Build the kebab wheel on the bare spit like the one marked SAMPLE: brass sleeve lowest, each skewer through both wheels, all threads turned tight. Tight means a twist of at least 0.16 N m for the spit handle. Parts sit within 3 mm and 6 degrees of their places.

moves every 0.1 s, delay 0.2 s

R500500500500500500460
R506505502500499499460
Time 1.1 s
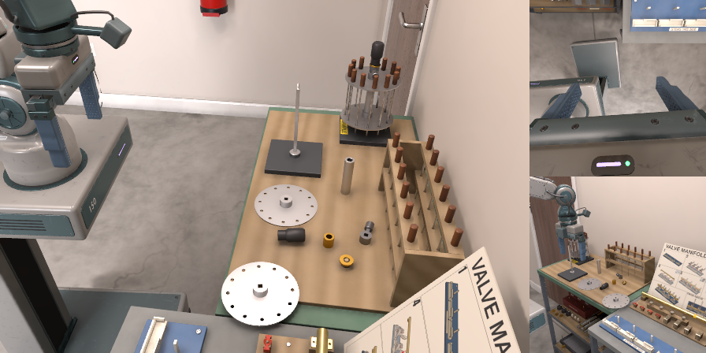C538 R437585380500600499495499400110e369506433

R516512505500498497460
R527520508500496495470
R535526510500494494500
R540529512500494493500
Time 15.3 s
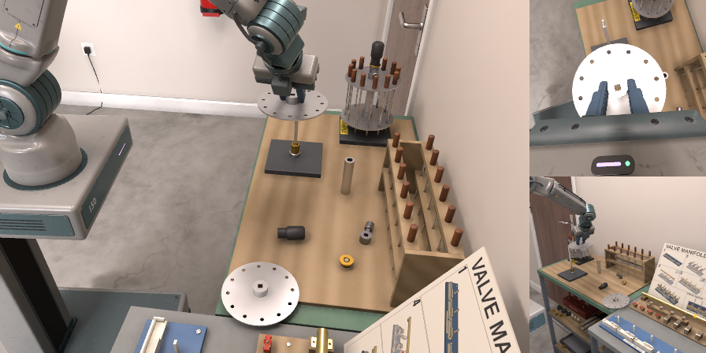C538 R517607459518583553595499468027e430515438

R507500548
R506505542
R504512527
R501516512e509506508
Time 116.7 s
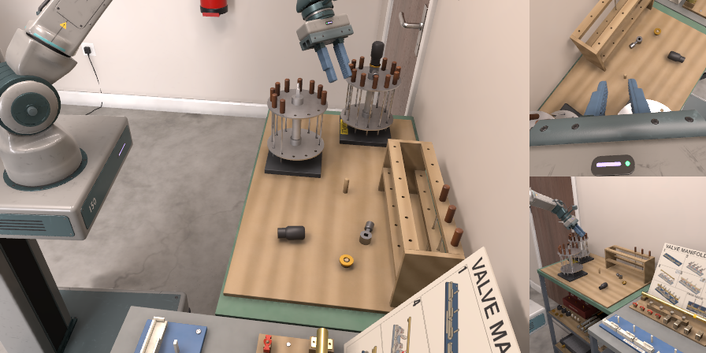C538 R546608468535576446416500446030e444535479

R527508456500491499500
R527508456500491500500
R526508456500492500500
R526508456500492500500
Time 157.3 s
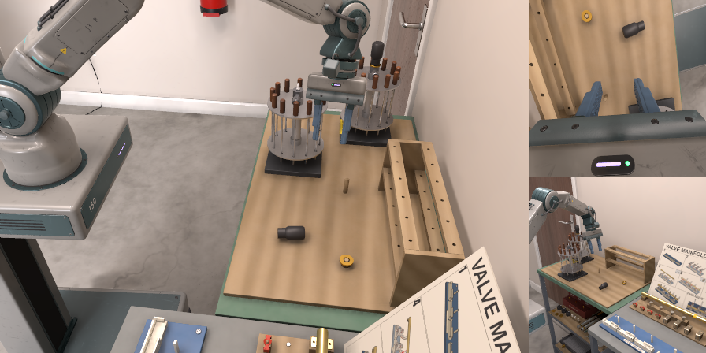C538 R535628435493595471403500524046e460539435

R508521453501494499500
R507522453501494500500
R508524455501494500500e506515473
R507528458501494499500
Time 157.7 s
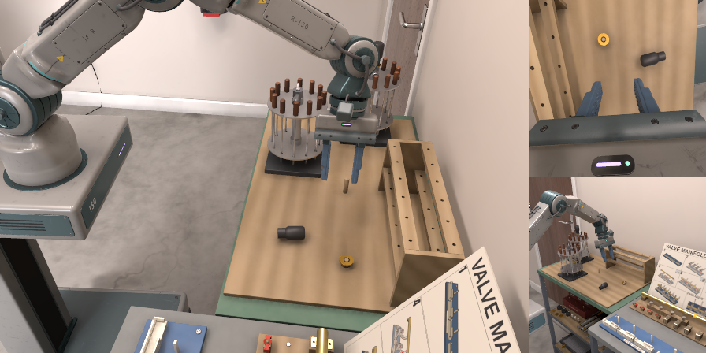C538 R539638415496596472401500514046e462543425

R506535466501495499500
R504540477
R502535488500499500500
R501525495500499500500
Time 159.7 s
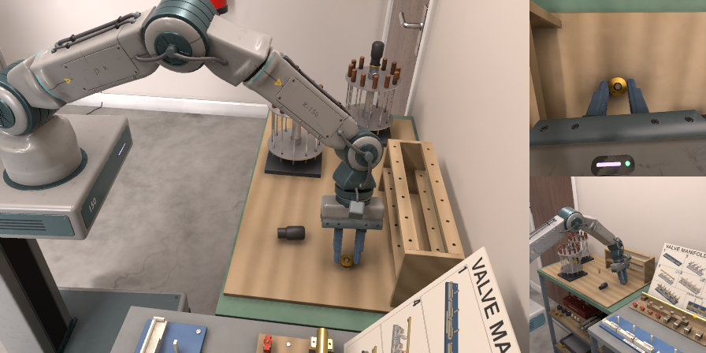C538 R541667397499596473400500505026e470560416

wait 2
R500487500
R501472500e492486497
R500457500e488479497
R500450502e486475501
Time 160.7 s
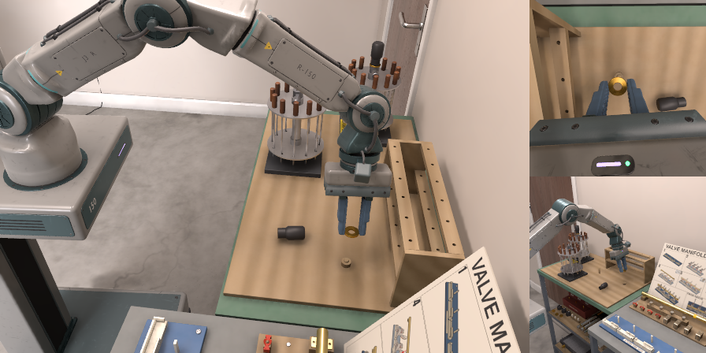C538 R541643399499596473400501505026e462546417

R490472544
R488479548
R488483550
R488485550e492487519
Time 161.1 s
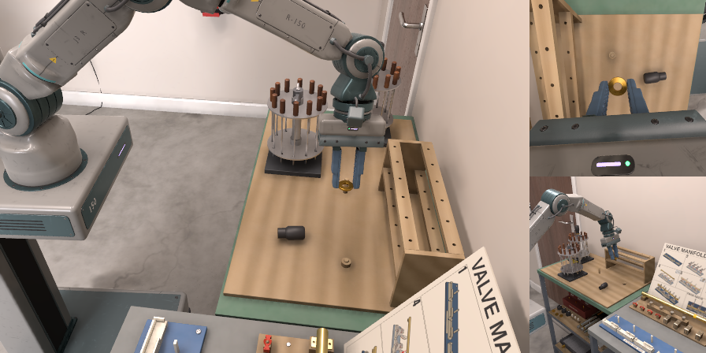C538 R538628415499596473400501505026e457536426

R488485551e492489518
R487485550
R488485551
R488485551
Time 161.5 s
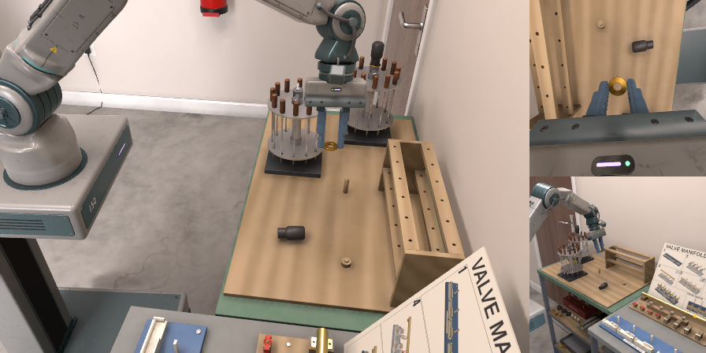C538 R533622437499596473400501505026e453531435

R488486550
R488485550
R488485550
R488486550e498501519
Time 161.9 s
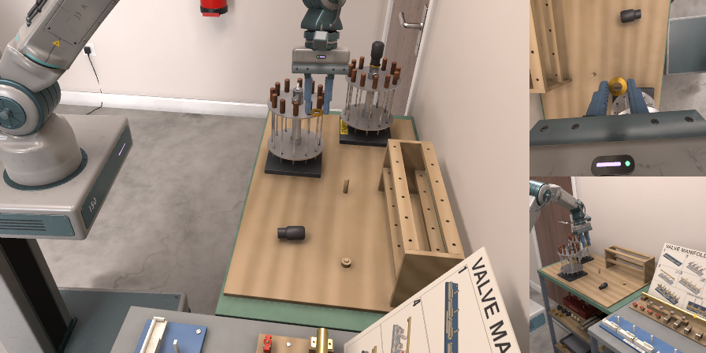C538 R528615459499596473400501505026e450529445

R488490548e500503518
R490495543e501504518
R493506529e502505513
R497515514
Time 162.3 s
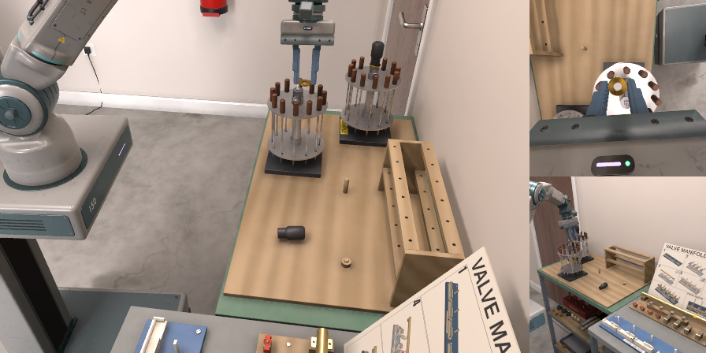C538 R523610480499596473400501505026e450530453

R499513503
hold
hold
hold
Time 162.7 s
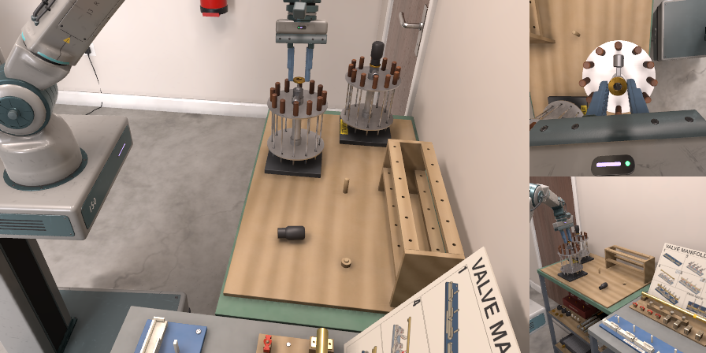C538 R522615485499596473400501505026e451532455

R500503500
R500506500
R500508500
R500509500
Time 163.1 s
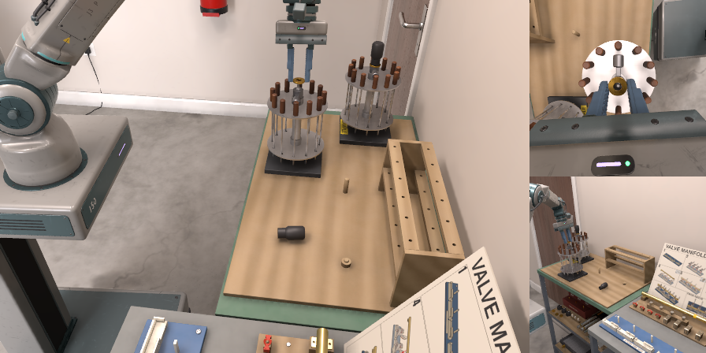C538 R521615485499596474400501505026e452532455

R500509500
R500508500
hold
hold
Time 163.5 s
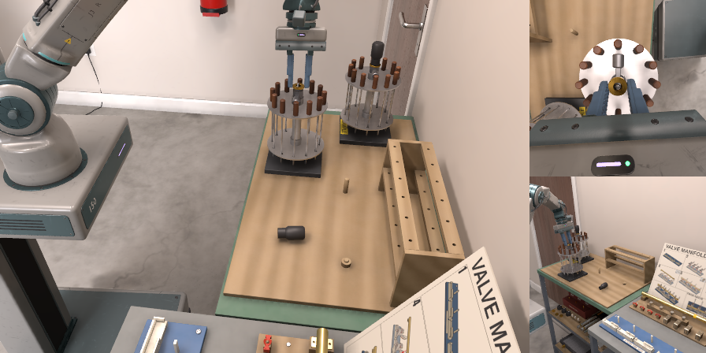C538 R521619486499596474400501505026e452533456

hold
R500500500500500500515
hold
hold
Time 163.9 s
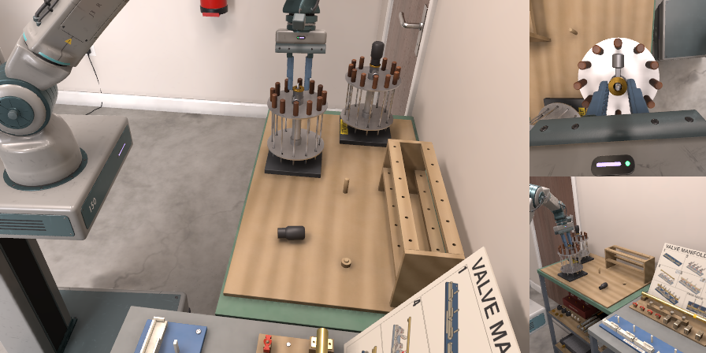C538 R521620486499596474400501505026e453533456

hold
R500493500
R501480500
R500469497501498500500
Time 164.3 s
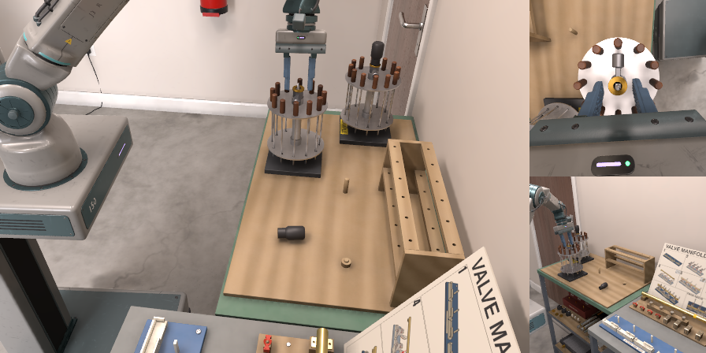C538 R521620486499596474400501505041e452533456

R500464492502495500500
R500473485503491500503
R501491479505486500500
R500507475506483501500
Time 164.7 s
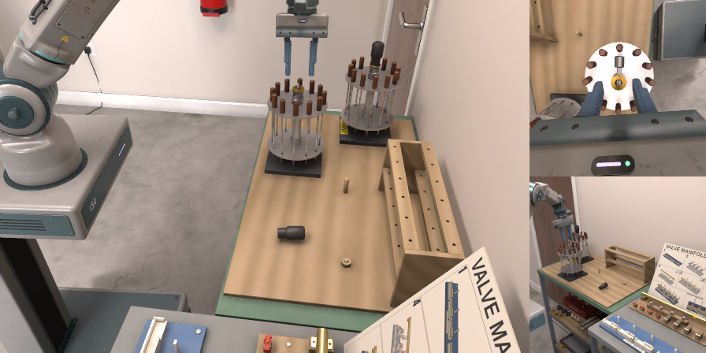C538 R522607484501597475400501500041e448528453

R500513473507482501500e495493471
R500514473507482502500e496495471
R500515472507482502500
R499515474506482502500
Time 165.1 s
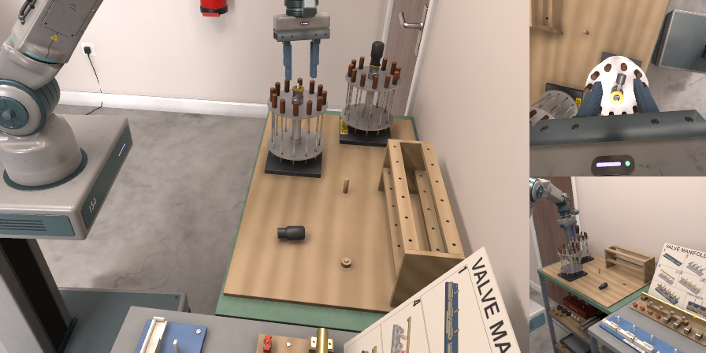C538 R522609473505599485403501475044e445524441

R498514474506482503500
R499514473506482504500
R499514472506482504500
R499514473505483504500
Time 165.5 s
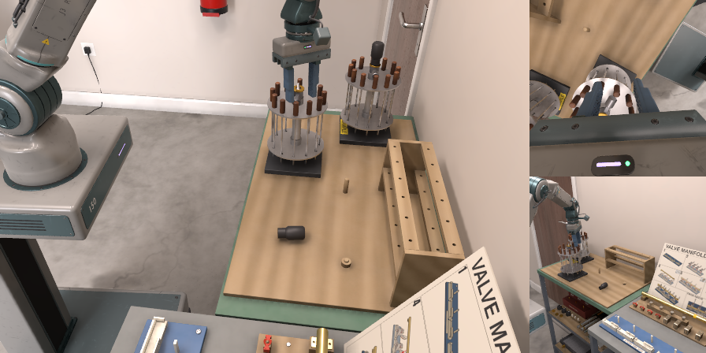C538 R521616461503600495413500450044e444524431

R498514473505483504500
R498515473505482505500
R498515472505482505500e508514473
R498514472504482505500e508515474
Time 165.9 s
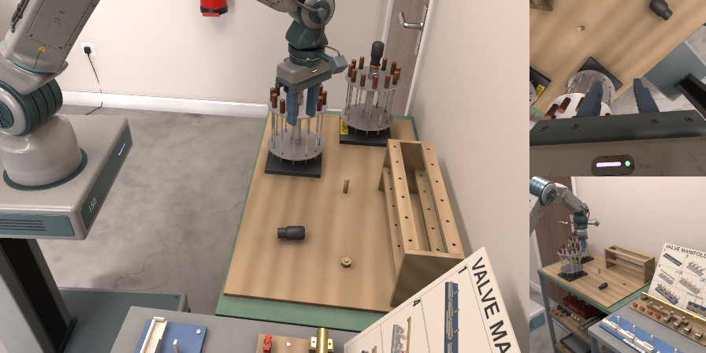C538 R520622450497600503429500430044e446528421

R497513472503482506500
R497514473503482506500
R498514472503482506500
R498514471503482506500
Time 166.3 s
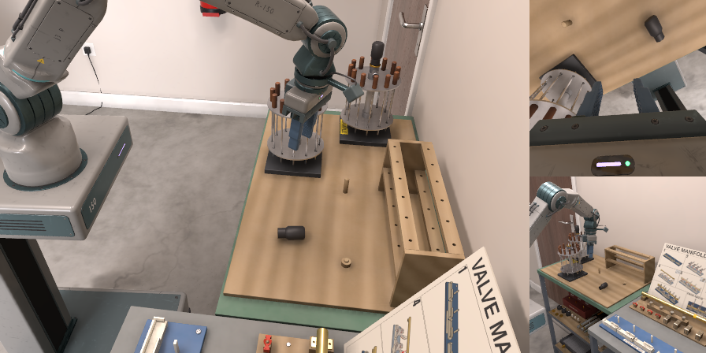C538 R519628438487599506450499413044e450534411

R498515471502483506500
R497519472501483507500
R497523472501483507500
R498531473501484506500e514527486
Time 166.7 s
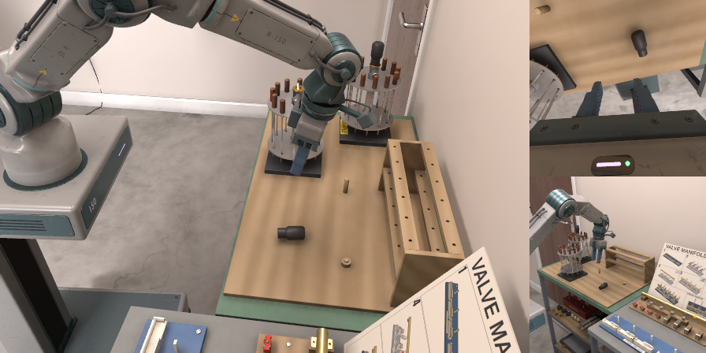C538 R518635425477597505475499403044e454542404

R498540476500486505500e515530487
R499542483500490504500
R500534492500494502500
R500521497
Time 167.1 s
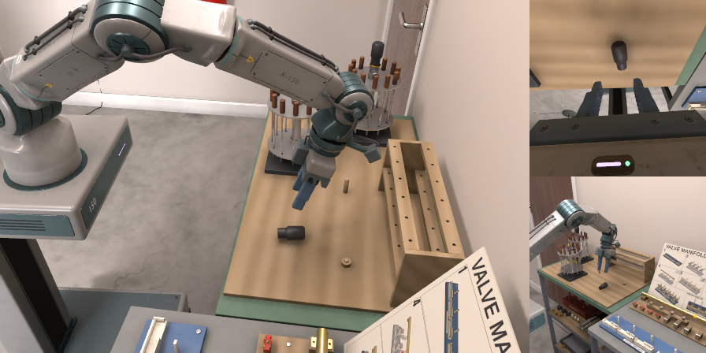C538 R517649415467594500497499400044e460554399

R499508500
hold
hold
hold
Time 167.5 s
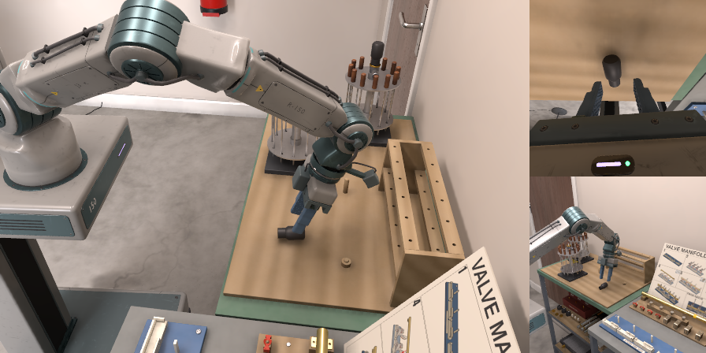C538 R517657413466594499501499400044e462557399

R500500503
R500500506
R500500505
hold
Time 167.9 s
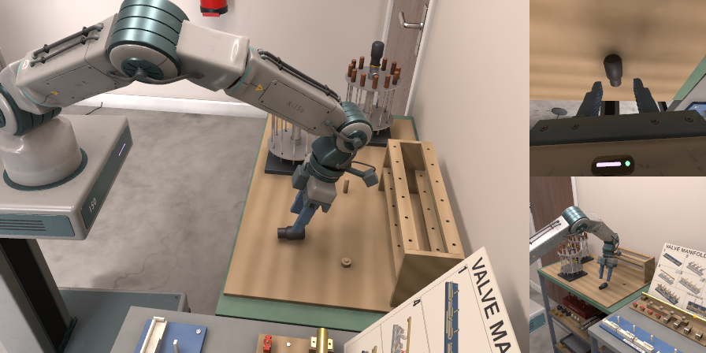C538 R517657415466594499501499400044e462557400

hold
R500508500
R500517500
R500522500
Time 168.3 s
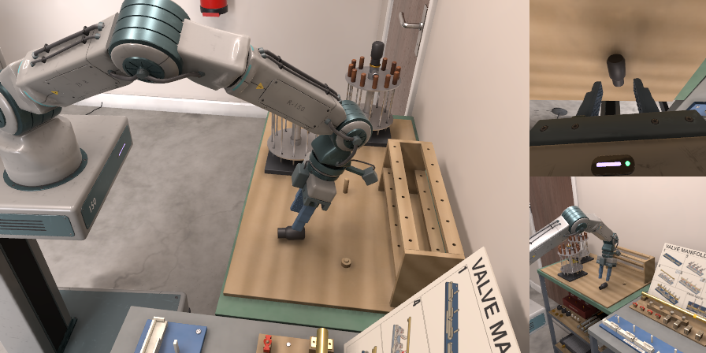C538 R517658415467594499501499400044e462558400

R500522500
R500519500
R500516500
R500509500
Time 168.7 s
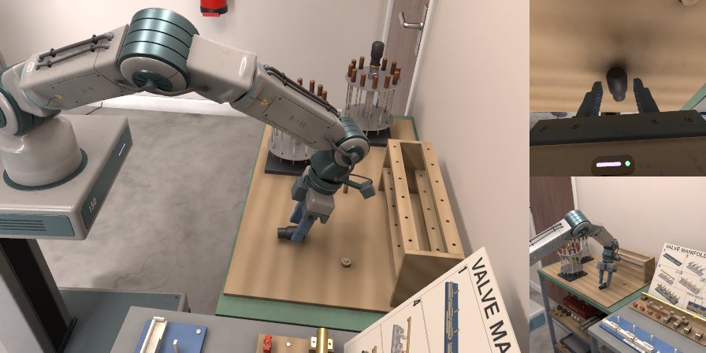C538 R517667415466594499501499400044e465563400

hold
hold
R500500500500500500460
R500500500500500500460
R500500500500500500460
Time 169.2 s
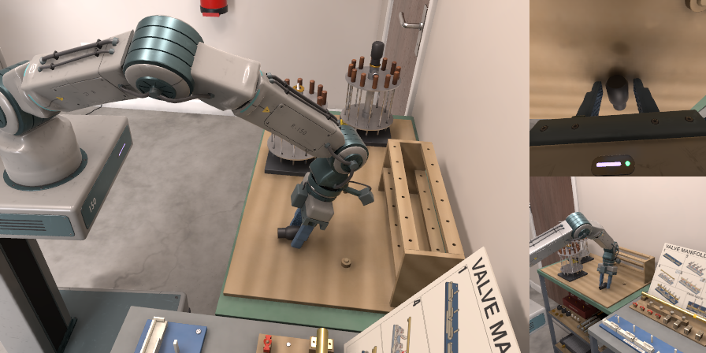C538 R517669415466594499501499400044e466564400

R500500500500500500490
R500500500500500500490
R500500500500500500490
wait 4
R500487500
R500473500e492485498
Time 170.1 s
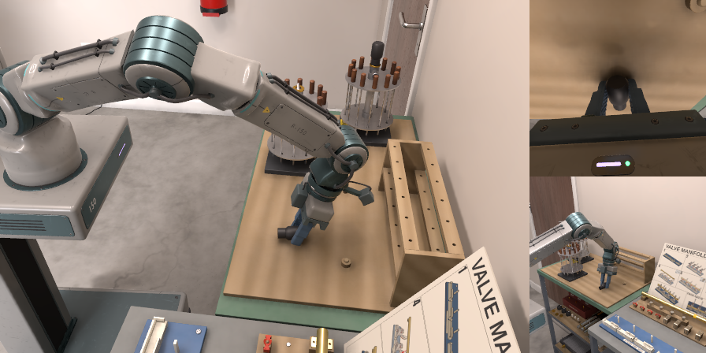C538 R517669415466594499501499400028e466564400

R500459500e488478498
R499452500500500500500e486474501
R500448501500500499500e484471503
R500448504500501498500e483471505
